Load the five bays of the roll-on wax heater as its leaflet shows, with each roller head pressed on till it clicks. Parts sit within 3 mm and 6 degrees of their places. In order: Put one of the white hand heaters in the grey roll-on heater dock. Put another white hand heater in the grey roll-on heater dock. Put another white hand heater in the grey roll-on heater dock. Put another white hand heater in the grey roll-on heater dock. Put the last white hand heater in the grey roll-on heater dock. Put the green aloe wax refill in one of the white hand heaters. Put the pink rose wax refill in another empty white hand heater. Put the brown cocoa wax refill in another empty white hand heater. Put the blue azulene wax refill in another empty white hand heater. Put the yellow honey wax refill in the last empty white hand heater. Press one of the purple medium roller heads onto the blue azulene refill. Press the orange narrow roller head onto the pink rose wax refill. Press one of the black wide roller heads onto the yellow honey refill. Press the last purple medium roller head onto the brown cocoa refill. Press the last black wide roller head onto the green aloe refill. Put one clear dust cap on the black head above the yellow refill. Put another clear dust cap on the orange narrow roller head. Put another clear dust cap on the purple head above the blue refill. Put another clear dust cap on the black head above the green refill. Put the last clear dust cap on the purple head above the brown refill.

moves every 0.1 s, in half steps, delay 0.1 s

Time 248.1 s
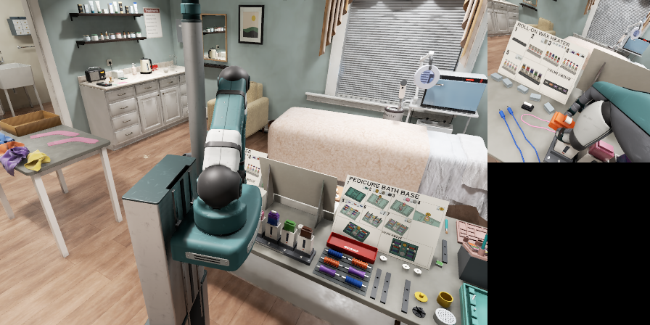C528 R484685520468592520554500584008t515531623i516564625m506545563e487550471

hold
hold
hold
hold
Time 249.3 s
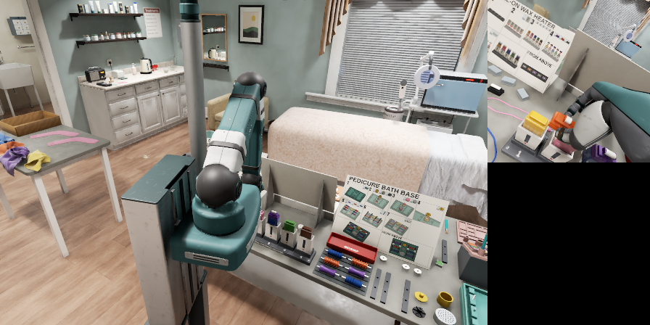C528 R510693515483598513556499583008t516531623i516564625m506545563e503555471

R529508491
hold
hold
hold
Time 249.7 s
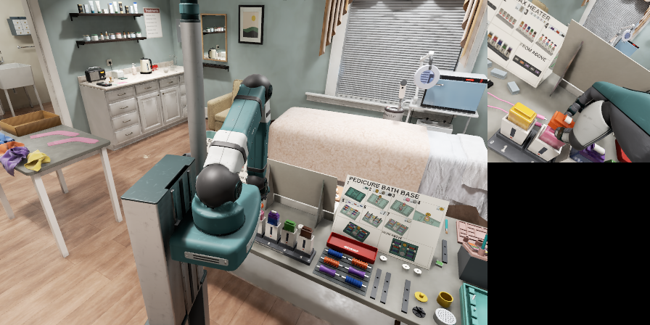C528 R514694513485598512556499583008t517531623i516564625m506545563e505556471

hold
hold
R502502498499496496500
R504506497501492492500
R502516498
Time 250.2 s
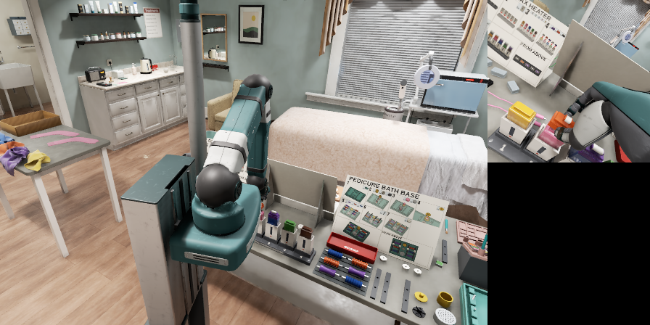C528 R514695513487598512554497584008t517531623i516564625m506545563e505557471

R500526498500498498500
R500524498
R500518500
R500514500
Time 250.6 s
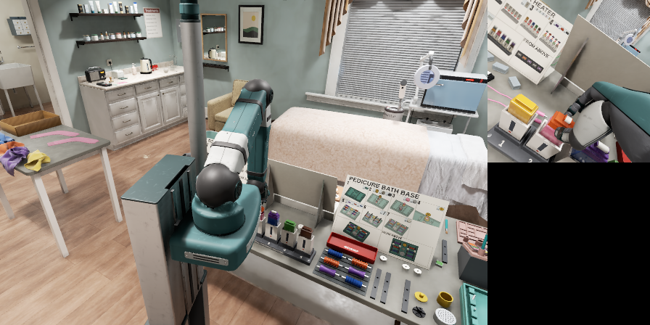C528 R514699513488599511553497585008t517531623i516564625m506545563e506561473

R500514500
R500516498
R500516498t501521493i503476491
R500514498
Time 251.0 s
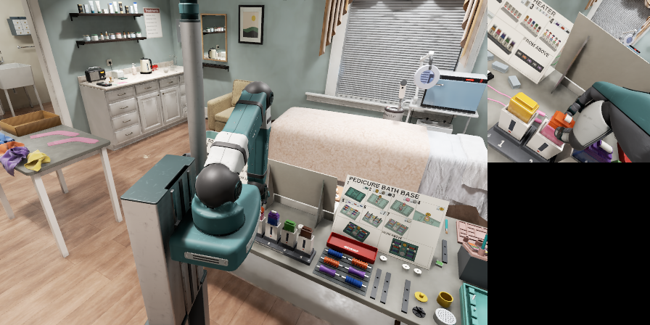C528 R514701513488599512553496585008t517531623i516564625m506545563e507563474

hold
R500500498
R500494498
hold
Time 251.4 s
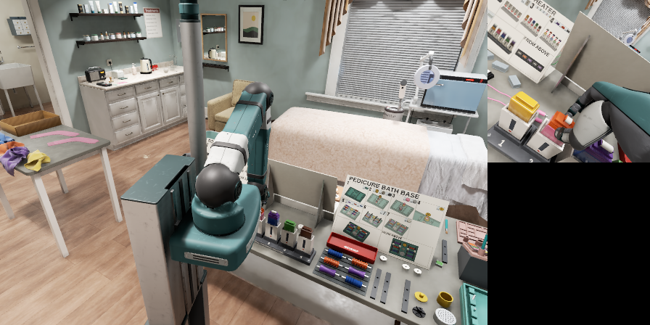C528 R514701513488599511553497585009t516530624i515563625m506545563e506562474

hold
R500498498
hold
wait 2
Rt500512496i502488496
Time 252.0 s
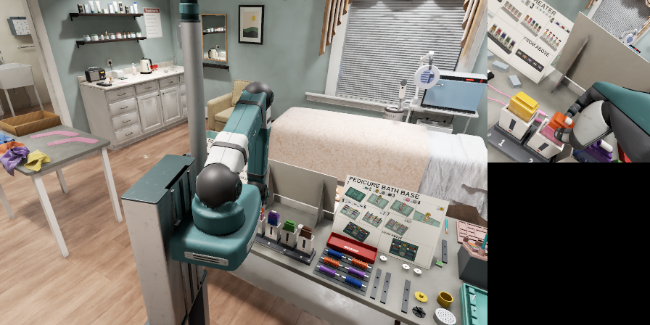C528 R514700513488599511553497585009t516530624i515563625m506545563e506562474

Rt500501500i500499500
Rt500498500i500502500
Rt500496500i500504500
Rt500492500i500508500m500500502
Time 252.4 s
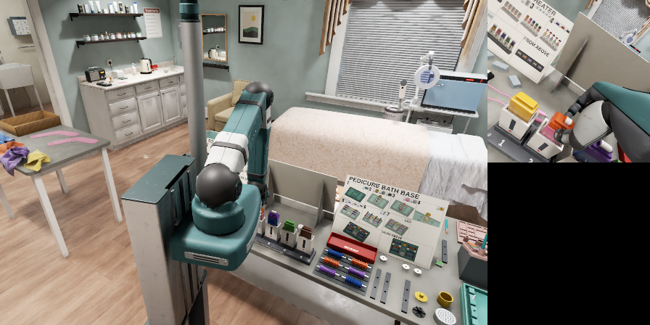C528 R514700513488599511553497585013t516528624i515566625m506545563e506562474

Ri500508500m500500504
Ri500505500m500500506
Rt499498500i500501500m500500506
Rm500500506
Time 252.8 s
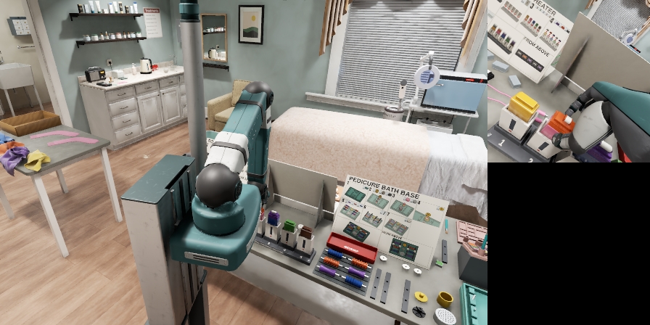C528 R514700513488599511553497585023t516521624i515573625m506545569e506562474

Rm500499505
hold
hold
R500484500
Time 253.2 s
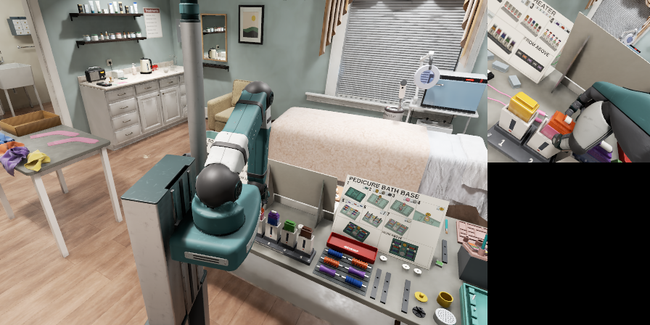C528 R514700513488599511553497585023t515521624i515573625m506543574e506562474

R498466502t500496500i500504500
R491452518502500502500
R481452540503498504500i500504500
R467472567505498507500
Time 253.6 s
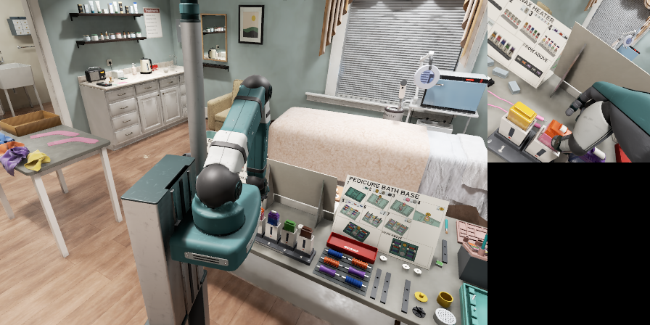C528 R513692517486598512552497585028t515517624i515577625m506544574e503555471

R455498587506498511500
R446514595506500513500
R440514594508498513500
R434514587508498511500
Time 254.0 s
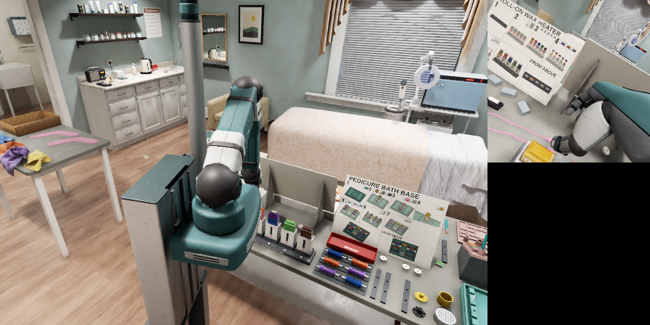C528 R502693536478596516552497586029t515517624i515577625m506544574e496560476

R432516583506498511500
R429516582506498513500
R427518580506498513500
R426530572506498511500
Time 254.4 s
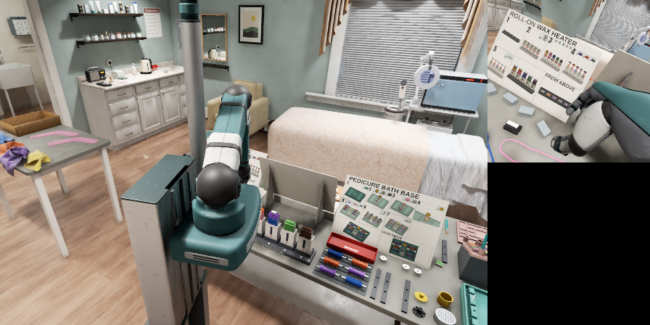C528 R487697553470593520551498586029t515517624i515577625m506544574e488568481

R426544564504498511500
R438566552504498509500
R454588539503500508500
R475600521
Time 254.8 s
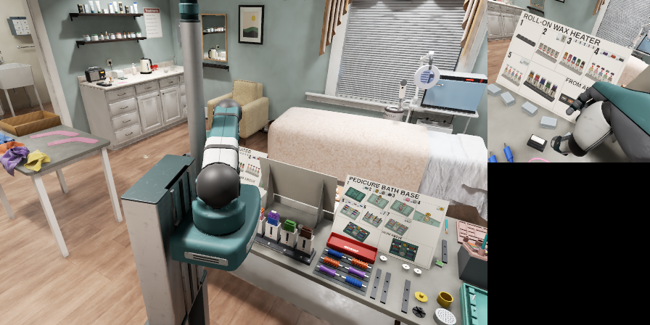C528 R474709564463591521550500587029t515517624i515577625m506544574e481585486

R489600508502500502500
R498580500
R502552498
R504526497
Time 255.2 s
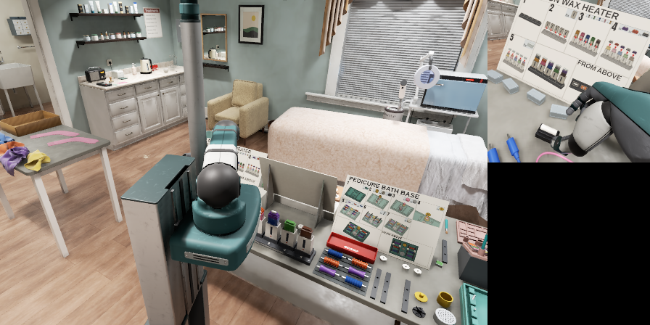C528 R472726565463590521549500587029t515517624i515577625m506544574e480601488

hold
hold
hold
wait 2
R492512503500498500500t500503500i500497500
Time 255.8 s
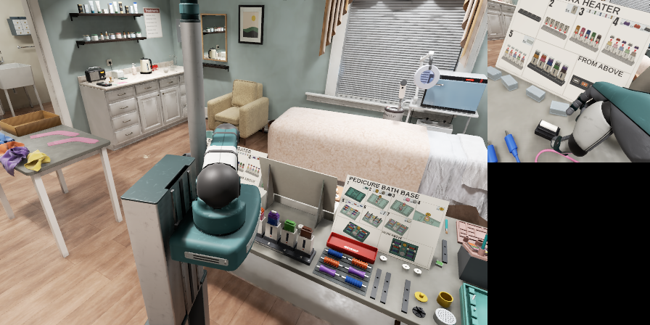C528 R472727565463590522550500587029t515517624i515577625m506544574e480602488

R487526508500496498500t501512499i501489499m500500498
R481538509498494498500t500504500i500496500m500500501
R480540512498494498500t501511498i501490498m500500498
R479538510500494498500t499501501i499497501m500500501
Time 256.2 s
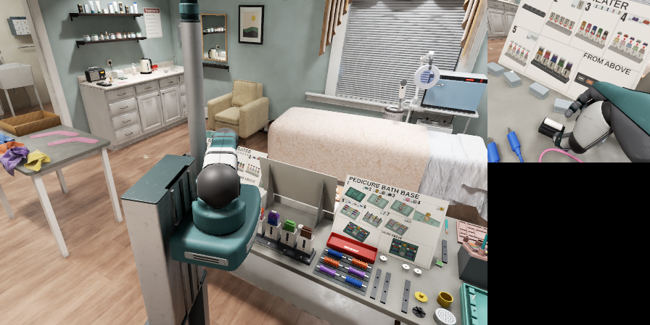C528 R469733567463591519547500588018t516524624i516571625m506543573e479610487

R483530509500494498500t499501501
R491518506t499497501i499502501
Rt501510498i502490497m500500499
Rt500501500i500499500m500500501
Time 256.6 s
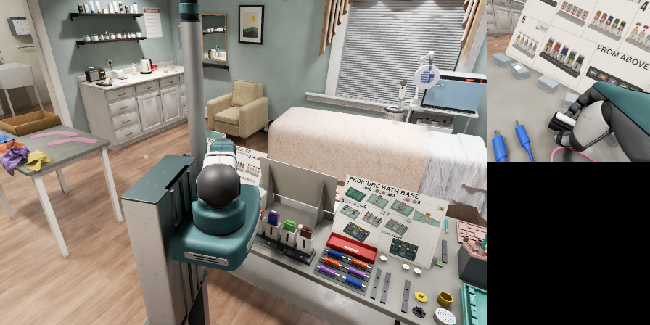C528 R467738568464591518544500590015t515525624i515568626m506543574e477616486

Rt500504500i500496500
Rt500506499i500494499m499500500
Rt501516495i502484494m500500497
Rt503524492i504477491
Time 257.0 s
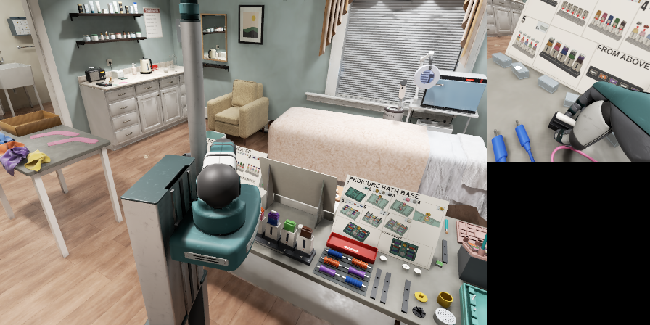C528 R467738568464591518544500590010t515529624i515564625m506543574e478616486

Rm500500497
Rt503524491i504478491m500500497
Rm500500497
Ri502477491m500500497
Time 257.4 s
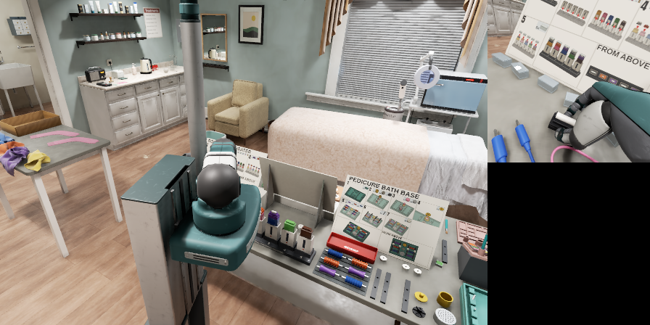C528 R467738568464591518544500590008t515531624i518563625m506543570e478616486

hold
R500496498m500500497
R500484498
R500464500m500500497
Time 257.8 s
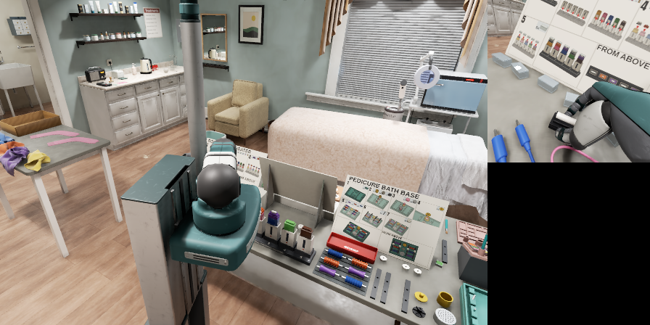C528 R467738568464591518544500590008t515531624i516564625m506543566e478615486

R500434502
R500410500
R501394496500500500500m500501499
R505392485
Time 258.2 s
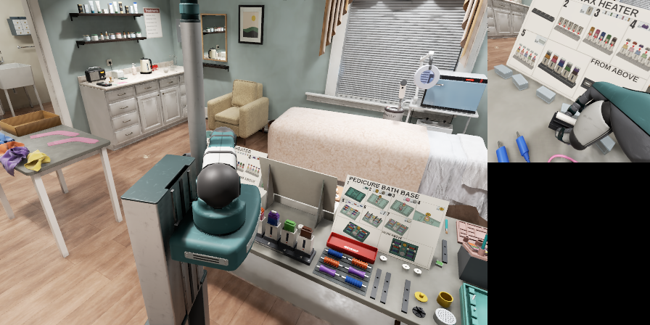C528 R467723568464591518545500590007t515531624i516564625m506544564e478597488

R516400467498504500500
R525416445498506500500
R533436425500508500500
R539454410500508500500
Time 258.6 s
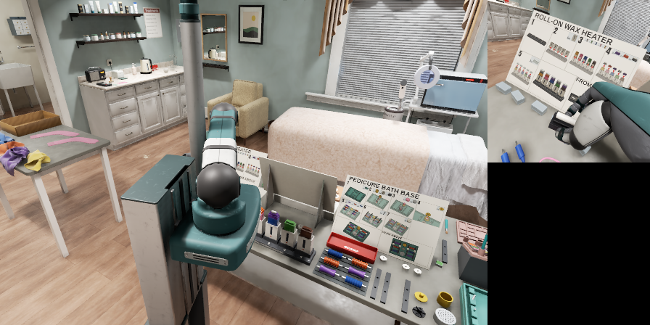C528 R471704560464591520547500588008t515531624i516564625m506544563e480576484

R541468401498510502500
R539478400498510502500
R537482400498510502500
R533484403498510500500
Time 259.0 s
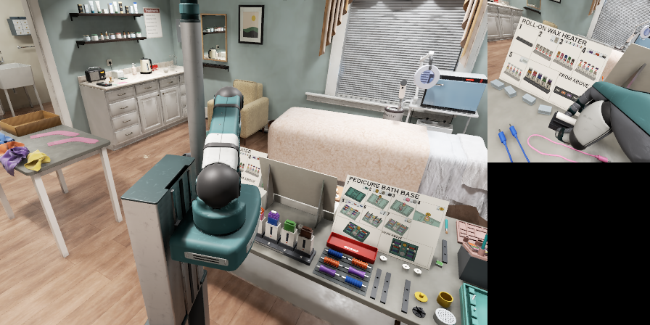C528 R480698540465591522553500585008t515531624i516564625m506544563e485565480

R525486424498508500500
R515492449
R506496477500502500500
Rt504523492m500501499
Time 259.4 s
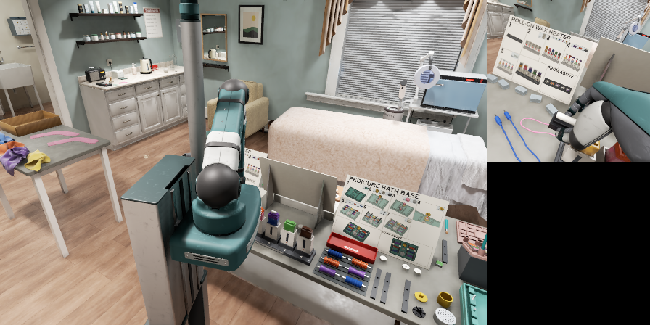C528 R485695526465591523557501582008t515531624i516564625m506544563e488561478

hold
hold
B504500500
B515500500
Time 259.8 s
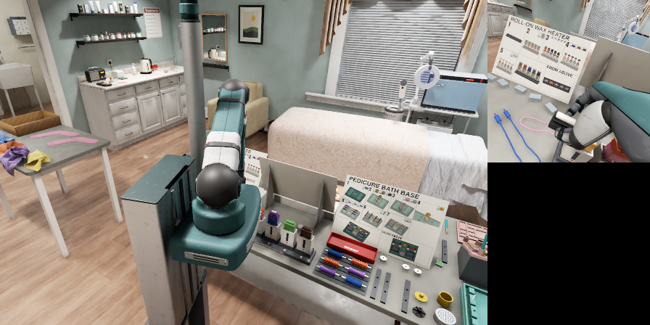C528 R485695526465591524557501582009t516531624i516564625m506545562e488561478

B528500500
B532500500
B523500500
hold
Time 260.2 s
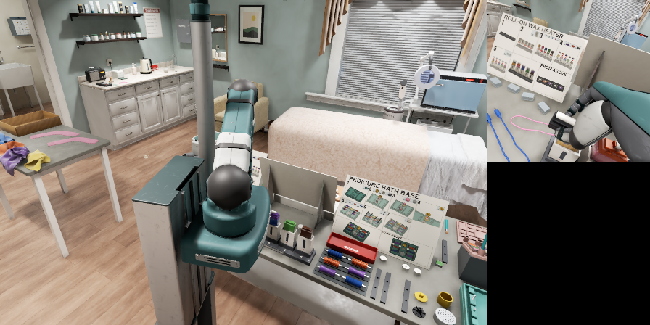C528 R496695524465591524557501582009t516531624i516564625m506545562e499561475

R490500502
hold
hold
hold
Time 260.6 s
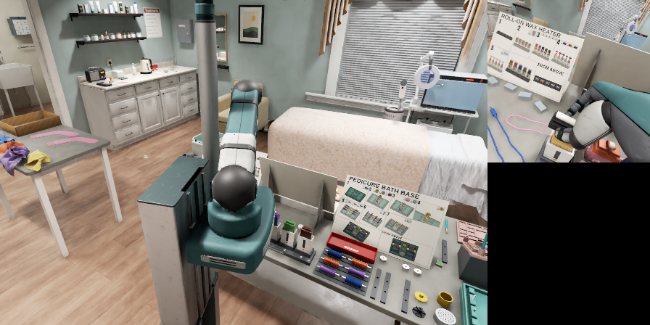C528 R495695524465591524557501582009t516531624i516564625m506545562e499561475

hold
hold
hold
hold
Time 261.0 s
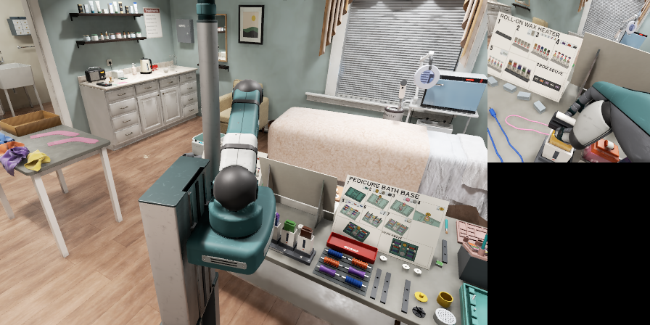C528 R496695524465591524557501582009t516531624i516564625m506545562e499561475

hold
R508504497497498496500
R513508496497496494500
R513516496497498494500
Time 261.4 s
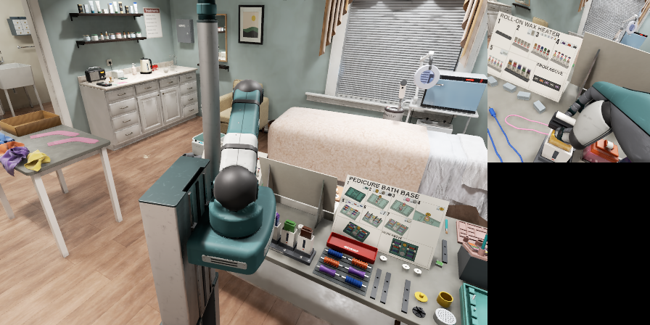C528 R497696523467592522557501582009t516531624i516564625m506545562e500561475

R506522499
R502522500
R500518500500500500500
R500516498
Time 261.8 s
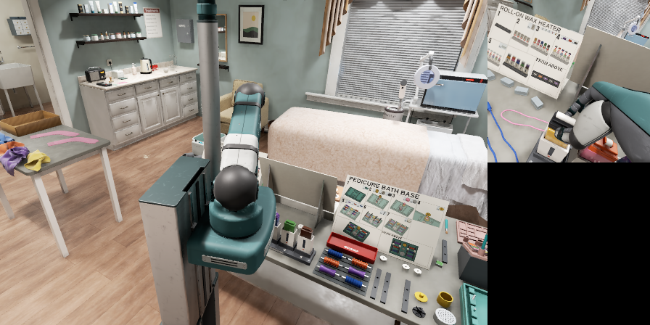C528 R498700523468592521556500583009t516531624i516564625m506545562e501565477

R500516498
R500518498
R500518500
hold
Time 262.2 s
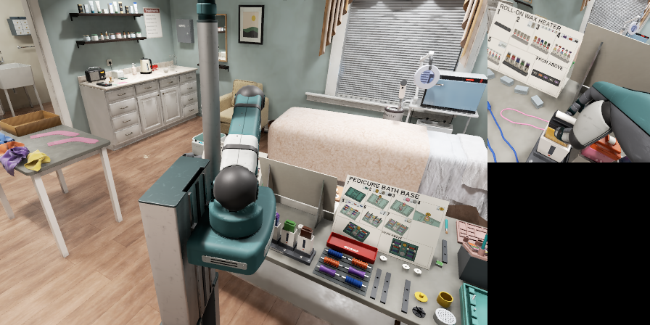C528 R498702523468592522556500583008t517531624i516564625m506545562e501567478

R500508498
R500502498
R500496498
hold
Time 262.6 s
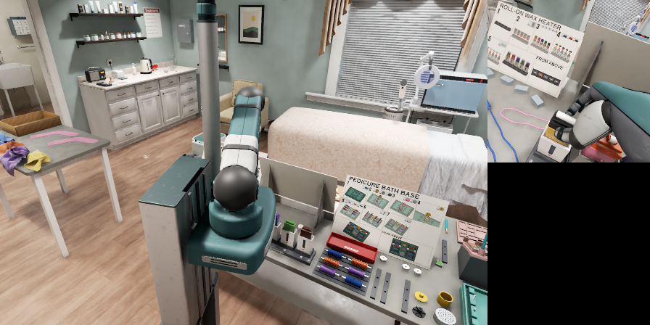C528 R498701523468592521556500583009t517531624i516564625m506545562e501566477

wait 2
Rt502518494i502482494
Rt500506498i500494498
Rt500499500i500501500
Rt500497500i500503500
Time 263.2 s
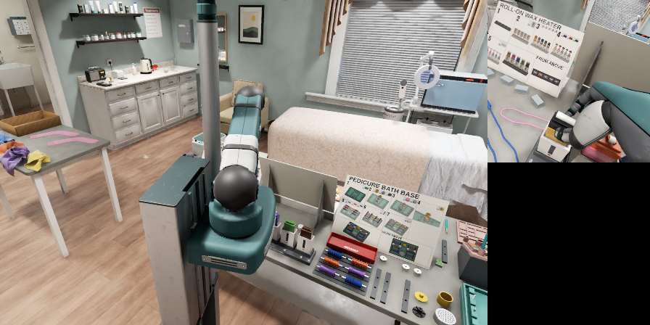C528 R498701523468592521556500583010t516530624i516564625m506545562e501566477

Rt501495500i501504500
Rt500491500i500508500m500499505
Rt499493500m500498507
Ri499503500m500499508
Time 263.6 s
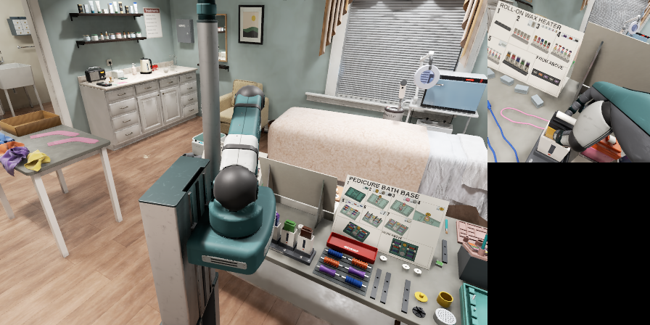C528 R498701523468592521556501583020t516523624i516571625m506545565e501566477

Rm500500506
Rm500500505
hold
hold
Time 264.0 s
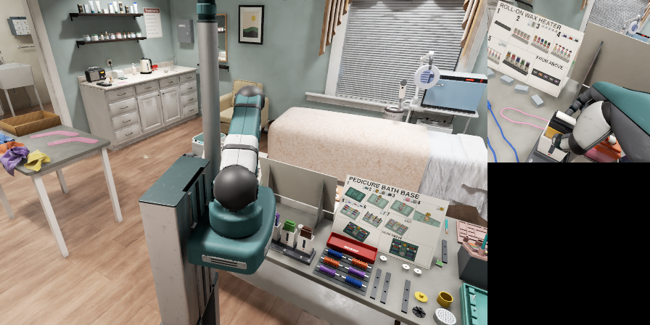C528 R498701523468592521556501583022t515521624i515573625m506544573e501566477

R500484500
R504466499t500493500i500507500
R517446495500504500500t500485500i500516500
R537440489502512502500
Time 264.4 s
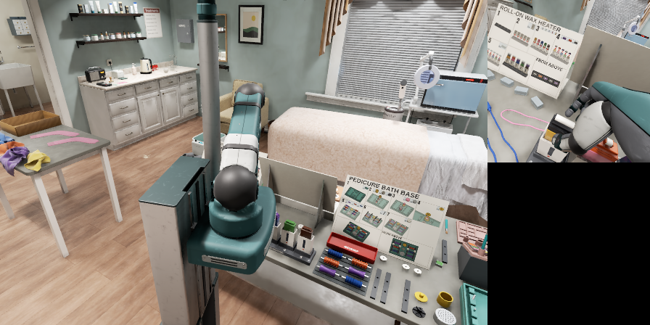C528 R499697523468592521556500583028t515517624i515576625m506544574e501560474

R566454482503520504500t500491500
R591476473505528505500
R603490465505532505500
R604494459505532505500
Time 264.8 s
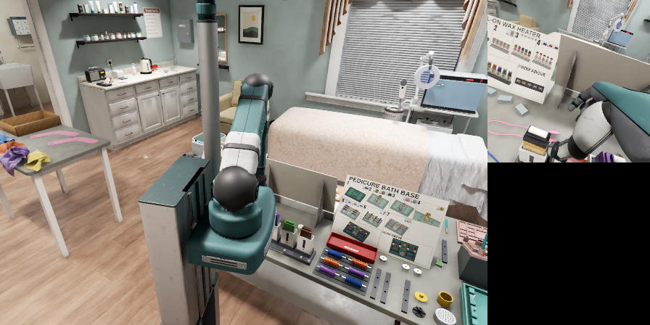C528 R513688519469591529569500573045t515505624i515588625m506544574e511555469

R601494453507532503500
R600494447507532503500
R599494441507534503500
R597494438507534503500
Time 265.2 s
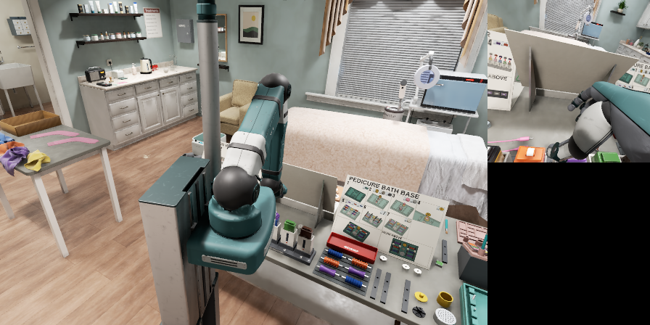C528 R534687511475588539584500555046t515505624i515588625m506544574e523554464

R593494432507534503500
R591494429507534503500
R586494424506534501500
R581494418508534501500
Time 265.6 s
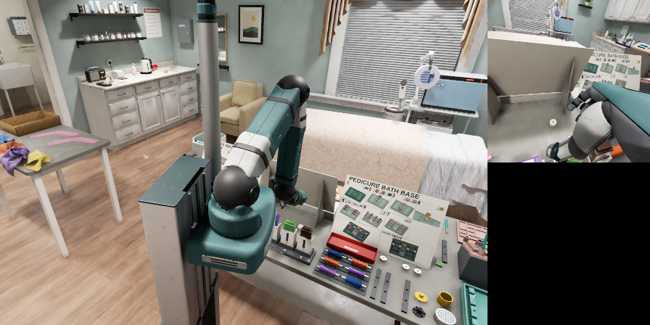C528 R553685498483585549594500533046t515505624i515588625m506544574e536554456

R571496412508534501500
R562496405506534501500
R549496398506534501500
R540502395508534501500
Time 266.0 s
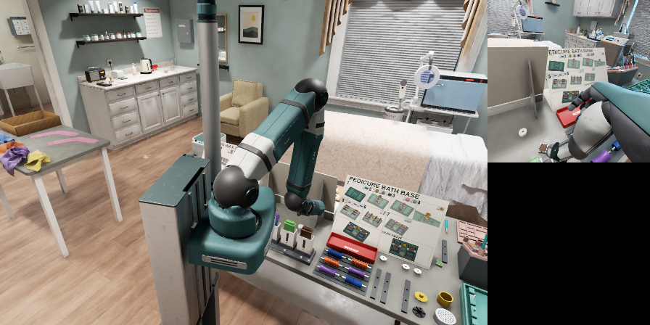C528 R567684480495582556600500509046t515505624i515588625m506544574e546555447

R529524403506530499500
R522546421506524499500
R513552451504516499500
R506542479
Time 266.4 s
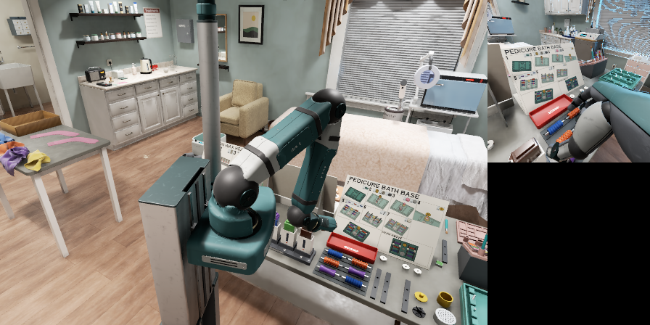C528 R573690463506580560599500489046t515505624i515588625m506544574e557565441

R501524492
hold
hold
hold
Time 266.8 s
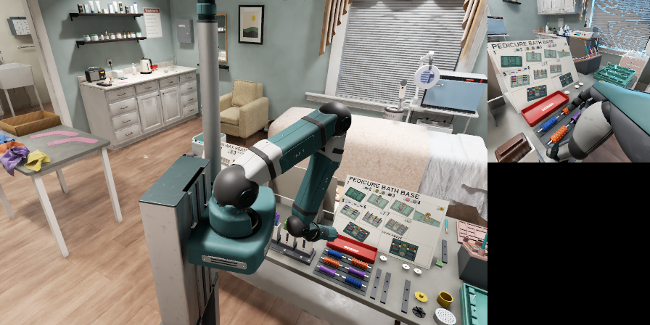C528 R573694461508579560599500488046t515505624i515588625m506544574e559569442

R500500500 B499500501
B490500510
B475499526
R494498503 B460499541
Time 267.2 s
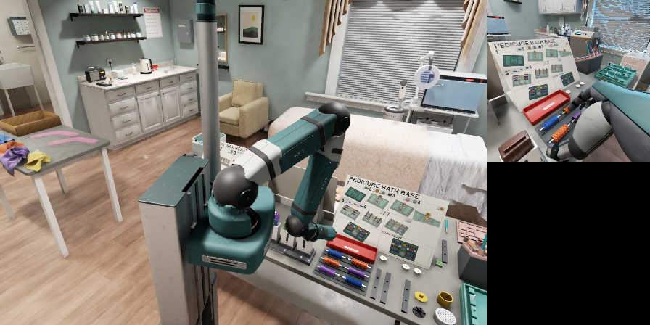C528 R568695465505579561600500491046t515505624i515588625m506544574e553569445

B452498549
B452498549
B462498540
B478499521
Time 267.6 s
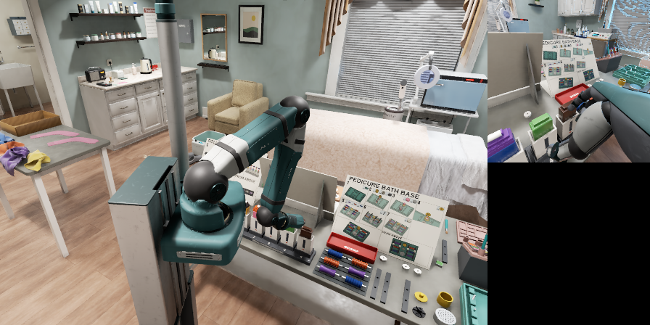C528 R539694480498579561600500505046t515505624i515588625m506544574e529569458

hold
R508502499
hold
hold
